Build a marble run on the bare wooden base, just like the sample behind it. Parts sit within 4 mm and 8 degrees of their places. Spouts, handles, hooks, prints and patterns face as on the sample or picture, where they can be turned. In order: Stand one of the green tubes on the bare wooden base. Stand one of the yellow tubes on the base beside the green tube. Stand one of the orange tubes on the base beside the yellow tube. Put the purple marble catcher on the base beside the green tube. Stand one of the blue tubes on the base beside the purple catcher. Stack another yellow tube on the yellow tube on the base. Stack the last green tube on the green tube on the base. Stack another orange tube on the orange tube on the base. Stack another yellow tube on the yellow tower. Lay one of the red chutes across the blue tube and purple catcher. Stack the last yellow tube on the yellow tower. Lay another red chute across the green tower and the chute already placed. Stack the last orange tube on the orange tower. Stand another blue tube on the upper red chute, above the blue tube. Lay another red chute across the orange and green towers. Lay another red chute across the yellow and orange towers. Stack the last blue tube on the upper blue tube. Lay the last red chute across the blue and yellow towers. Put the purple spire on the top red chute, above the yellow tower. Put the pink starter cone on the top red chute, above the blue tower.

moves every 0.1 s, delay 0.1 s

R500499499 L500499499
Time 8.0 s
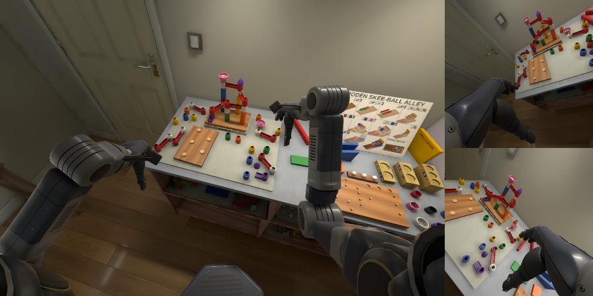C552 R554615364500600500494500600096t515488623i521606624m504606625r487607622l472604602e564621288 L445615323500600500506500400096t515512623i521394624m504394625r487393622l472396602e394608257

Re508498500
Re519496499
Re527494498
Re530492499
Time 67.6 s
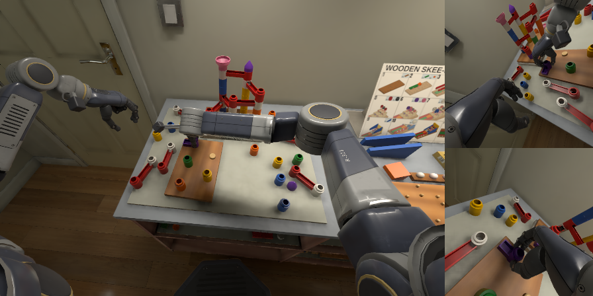C552 R473633365497600501489499599028t515526624i524569626m505568625r490544556l478542550e555571321 L420604359500600500433500425042t515482625i524425625m506424625r490460566l479461559e384580272

R501495499t500492500i500507500m500508500r500498504l500498503 L501499498
R501486499i500505499m501506500r500497506l500499503
R502477498i500503500r500498507l501498506 L502500500
R508467496t500499500l501499503e507483502 L507503504
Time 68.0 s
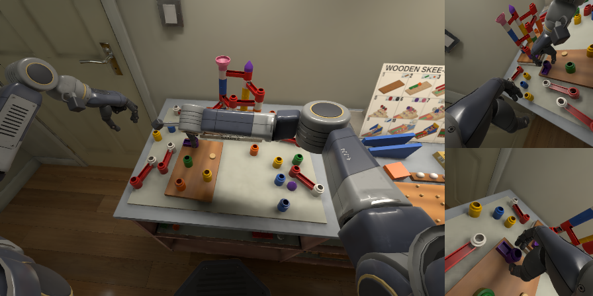C552 R473628365497600501489498599042t515518624i524575625m506575625r490541561l478540554e556569321 L421604359500600500433500425042t515482625i524425625m506424625r490460566l479461559e384580271

R515461492500499500500r500500504l501498503e517479501 L514507510
R528469486500498500500m500501501r500500502l501499503e531485498 L523511517
R540483480499497499500r500500502e542493494 L531515523
R546496477499497499500e547498490 L536518527
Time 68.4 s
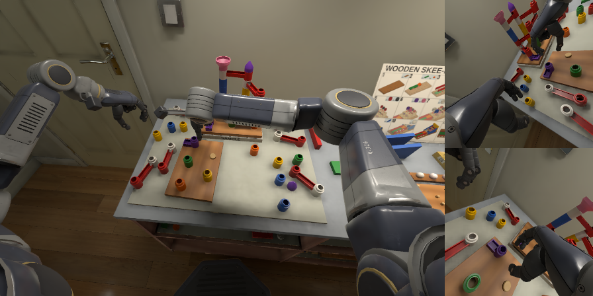C552 R484616360498600501486499599042t515518624i524576626m506576625r490541565l479539558e568563320 L429609367500600500433500425042t515482625i524425625m506424625r490460566l479461559e389581279

R546502477500496500500l500500501e547501486 L537519529
R545506476500496500500e548502482 L536520529
R546507476499496499500e547503478 L536520528
R546507476499496499500e545503474 L534519526
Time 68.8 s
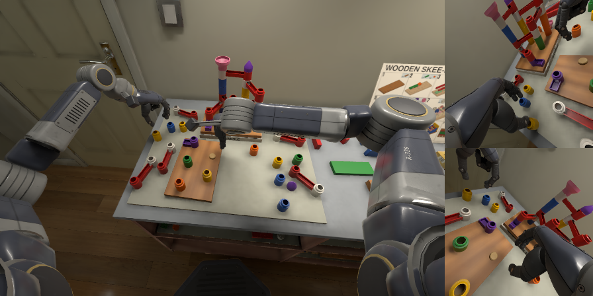C552 R504618350498600501481499598042t515518624i524576626m506576626r490541566l479539559e589563313 L444618380500600499433499425042t515482625i524425625m506424625r490460566l479461559e399582291

R545507476499496499500e544503470 L531518524
R545508476499496499500e544502465 L526517520
R545507476499496499500e543499460 L520515515
R545507476500496499500e540497455 L512511509
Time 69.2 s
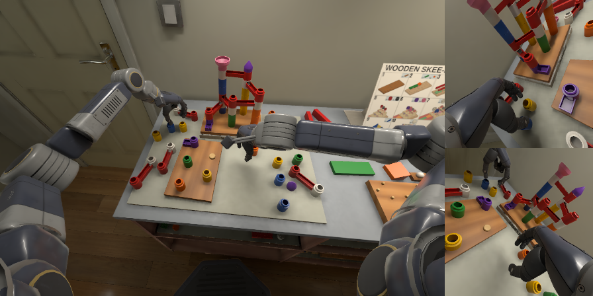C552 R524621340499600500475499597042t515518624i524576626m506576626r490541566l479539559e609563297 L456626389500600499433499425042t515482625i524425625m506424625r490460566l479461559e409582300

R544507477500497499500 L506508504
R542507478499497499500 L502504501
R539507479499497500500 L500501500
R533508482e518493455
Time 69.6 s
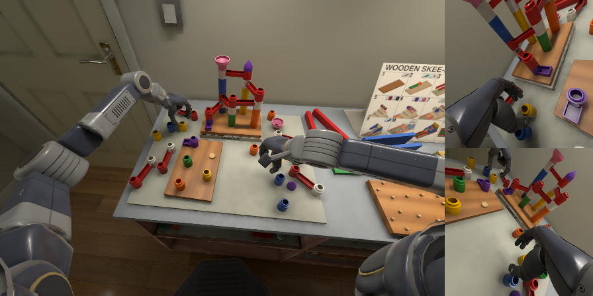C552 R542624331499600500470500595042t515518624i524576626m506576626r490541566l479539559e623562275 L457628391500600500433500425042t515482625i524425625m506424625r490460566l479461559e411583301

R525508487500499500500e510495467
R516508492500499499500e506497480
R509507495e501501491
R504504497e501502496
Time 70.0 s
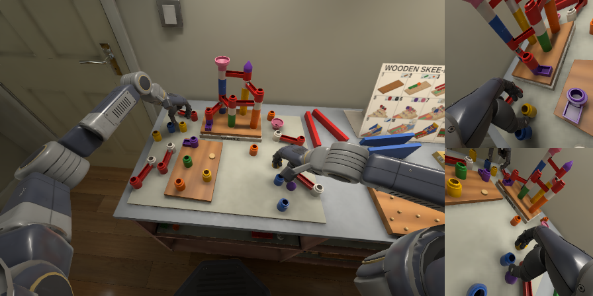C552 R550628328500600500469500595042t515518624i524576626m506576626r490541566l479539559e626561264 L457629391500600500433500425042t515482625i524425625m506424625r490460566l479461559e411583301

hold
hold
hold
hold
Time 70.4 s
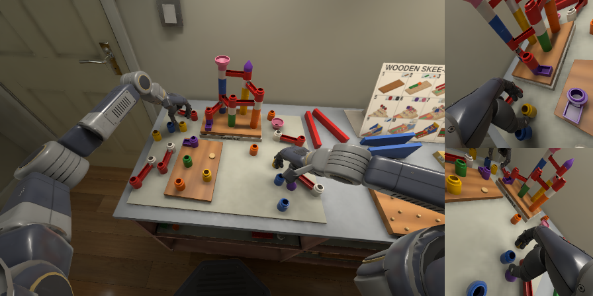C552 R551628327500600500469500595042t515518624i524576626m506576626r490541566l479539559e627561263 L457628391500600500433500425042t515482625i524425625m506424625r490460566l479461559e411583301

hold
hold
R499500500
R498500500 L499500499
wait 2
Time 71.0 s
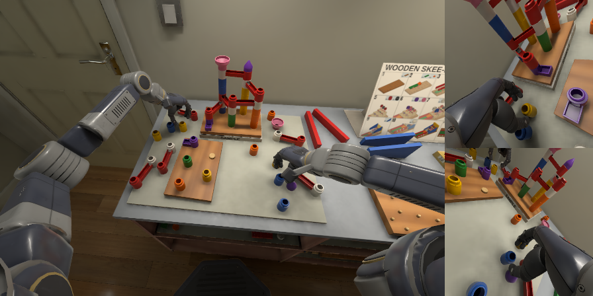C552 R550628328500600500469500595042t515518624i524576626m506576626r490541566l479539559e626561264 L457628391500600500433500425042t515482625i524425625m506424625r490460566l479461559e411583301

hold
R499503498500499500500
R497507498
R498510499
R499513499 L499499499
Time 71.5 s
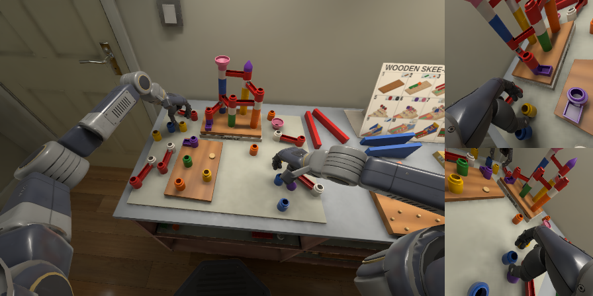C552 R550631328500600500468500595042t515518624i524576626m506576626r490541566l479539559e626564264 L457628391500600500433500425042t515482625i524425625m506424625r490460566l479461559e411583301

R500514499
R500513499t500502501i500497500m500497500
R500510499t500505500m500497499
R500506499t500502500m500498500
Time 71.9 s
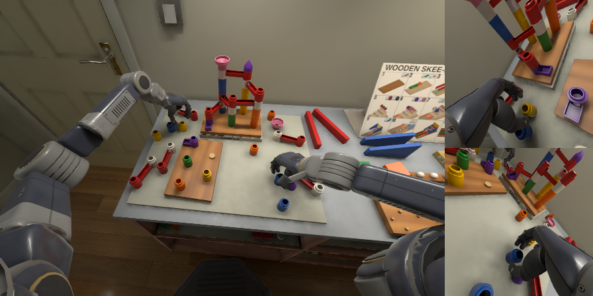C552 R550636328500600500468500595038t515520625i524574626m506574625r490541566l479539559e626569264 L457628391500600500433500425042t515482625i524425625m506424625r490460566l479461559e411583301

R499503499
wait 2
R500499499i500499500m500499500
Rt500505499i500497499m500497499
Rt500502500i500498500m500498500
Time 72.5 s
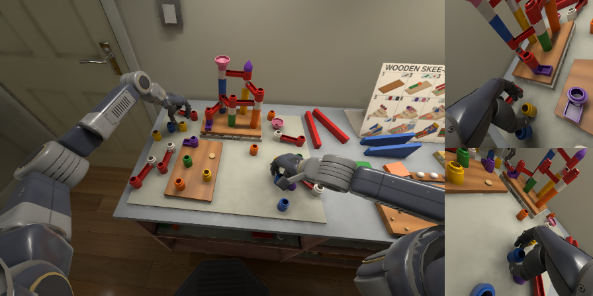C552 R550637328500600500468500595035t515522624i524572625m506572625r490541566l479539559e626570264 L457628391500600500433500425042t515482625i524425625m506424625r490460566l479461559e411583301

Rt500505499i500497499m500497499
Rt500501500i500498500m500497500
Rt500504500
Rt501512497i499494499m500494498r500500498l500501498
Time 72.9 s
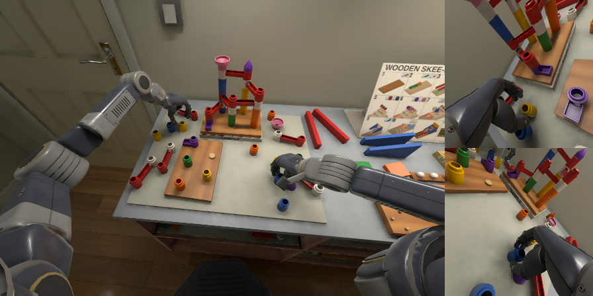C552 R550637328500600500468500595029t515525624i524569625m506569625r490541566l479539559e626570264 L457628391500600500433500425042t515482625i524425625m506424625r490460566l479461559e411583301

Rt502522494i499490498m500490497r500500497l501500497
Rt501519494m500490496l501501497
Rt500514496i499493498m500491497r500500497l501501497
R499497499t500515496i499492498r500500497
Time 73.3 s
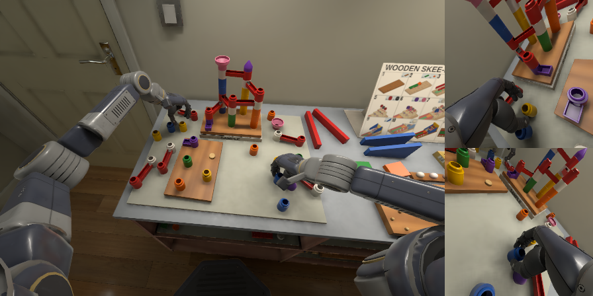C552 R550637328500600500468500595024t516529623i524567625m506568625r490541562l479540556e626570264 L457628391500600500433500425042t515482625i524425625m506424625r490460566l479461559e411583301

R499488499m500490497l500500498
R496478500t501518495i499490498m500488497r500500497l500500498e501482507
R483472506m500488496l500500498e494483526
R469472512t501519494r500501497l500501498e488491542
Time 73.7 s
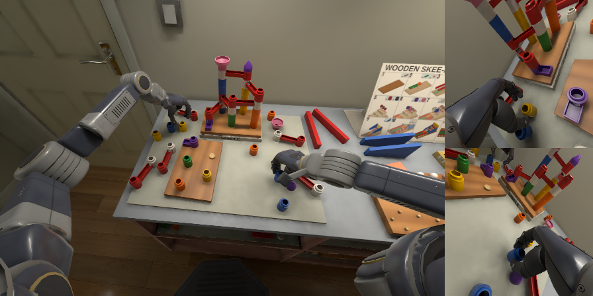C552 R547630329500600500468500595024t515528624i524566625m506567625r490541559l479540553e625565269 L457628391500600500433500425042t515482625i524425625m506424625r490460566l479461559e411583301

R458480517e478500555
R452489520e470505560
R449494520t502520494r500501498l500501499e464507558
R450496519e459505552
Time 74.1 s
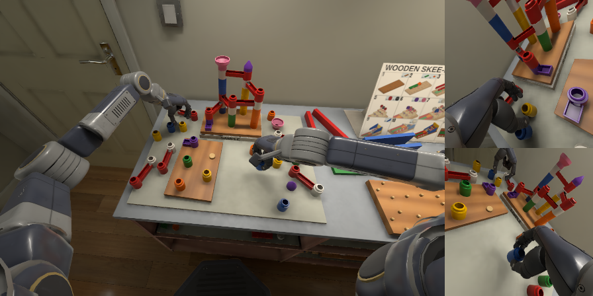C552 R527624337500600499468501595023t515528624i524566625m507567625r490542557l478541551e612565293 L457628391500600500433500425042t515482625i524425625m506424625r490460566l479461559e411583301

R450497518e456504546
R450497519e455503540
R452498519e453502534
R455499518e456502527
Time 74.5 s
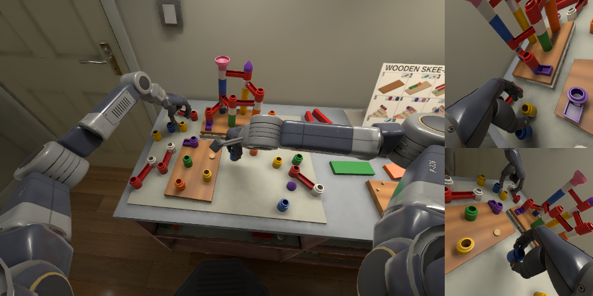C552 R505623345500600499468501595023t516528624i524566625m507567625r490542556l478542551e593566310 L457628391500600500433500425042t515482625i524425625m506424625r490460566l479461559e411583301

R462500514t502523493i498490497m499488496r499501500e462501520
R470502511t502526491i498488496m499487495
R481503507t502524492i498489497
R490504503t501519494i498491497m500489496
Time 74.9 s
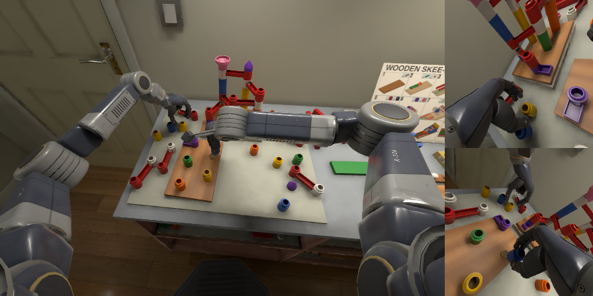C552 R492624350500600499468501595023t516528624i524566625m506567625r490543556l478542551e579567317 L457628391500600500433500425042t515482625i524425625m506424625r490460566l479461559e411583300

R496503501
R499502500
hold
hold
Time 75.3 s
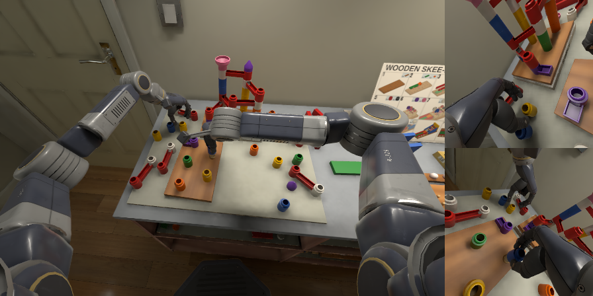C552 R491625351500600500468500595023t516528624i523566625m506567625r489543556l478542551e578568317 L457628391500600500433500425042t515482625i524425625m506424625r490460566l479461559e411583301

hold
hold
hold
R501499499
hold
R501499499
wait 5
R500504498501500500500 L501503499
R500508497 L502506499
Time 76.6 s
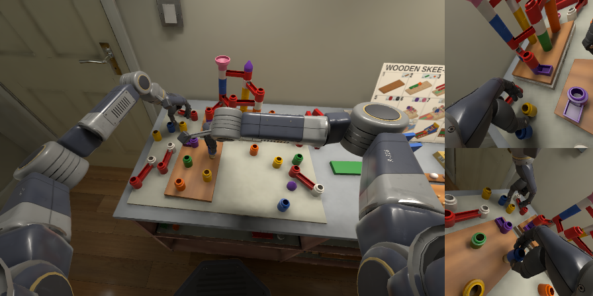C552 R491625351500600500468500595023t516528624i523566625m506567625r489543556l478542551e578568317 L457628391500600500433500425042t515482625i524425625m506424625r490460566l479461559e411583301

R500511498501500500500 L502510499501499501500
R500511499 L501512499
R500509499 L500513499500500500500
R500507499 L500512499t500498500i500502500m500503500
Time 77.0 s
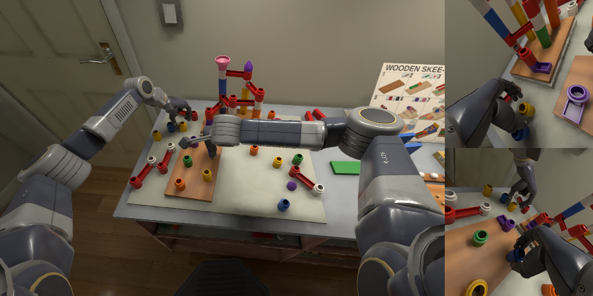C552 R491630351500600501468499595023t516528624i523566625m506567625r489543556l478542551e578571317 L457633391499600500434500425042t515482625i524425625m506424625r490460566l479461559e412586300

R501507499e499501500 L501509498t500494499m500502500r500500499
R501508498 L501506498t500497500m500502500r499500500
R501509498 Lt500495499i500501500m500502500r499500500
R501510498499500500500t501522492i499490497m500488495 L500500499t501487497i499507499m500507498r500500498l500500498
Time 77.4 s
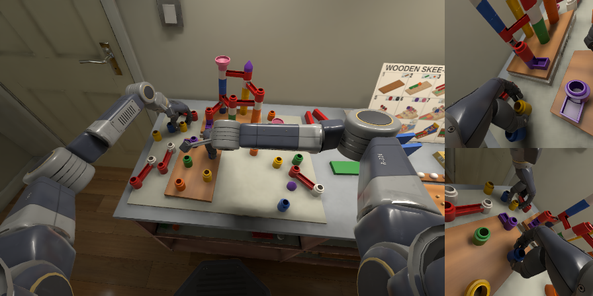C552 R491633351500600501468499595023t516528624i523566625m506567625r489543556l478542551e578572316 L457637391500600500434500425036t515478624i524427625m506427625r490460566l479461559e413587300

R502507498t501525491i499488497m500486495 Lt500498500i500501500m500501500r501500500l500501500
Rt502528489i498487496m500485494 Lt500492498i500504499m500504499r500500499l500500499
Lt500492498i500504499m500504499r500500497l501500497
Rt501527490 Lt501483495i499509498m500508497l501499497
